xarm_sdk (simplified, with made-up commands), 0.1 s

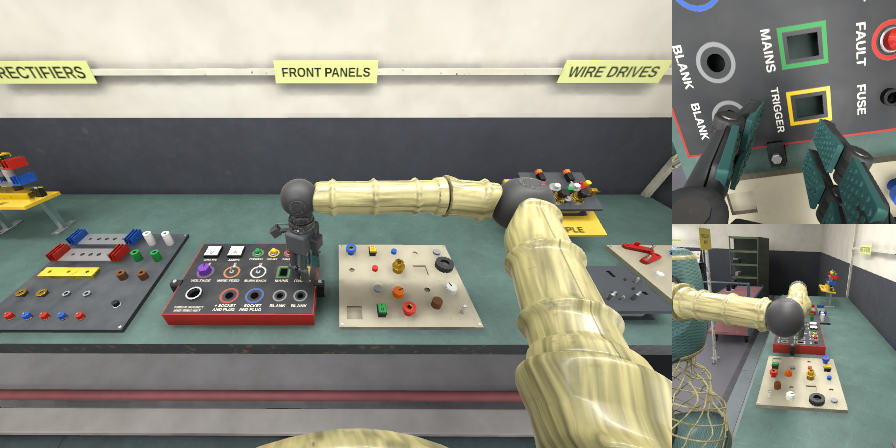R 637 -39 902, 1 1 -100, 80 -61 0, 48. Base. Head -12 38. Camera 122 -18 1450, 77 -16 -61, -21 -98 0
arm.set_servo_cartesian([636.8, -39.4, 901.8, 180.0, -0.5, 52.7])
arm.set_gripper_position(363)
base.move(0.0, 0.0, 0.0)
head.move(-12.0, 38.2)

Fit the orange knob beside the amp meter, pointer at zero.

arm.set_servo_cartesian([621.9, -89.8, 898.9, 180.1, -0.1, 48.3])
base.move(0.0, -0.1, 0.0)
head.move(-11.9, 38.3)
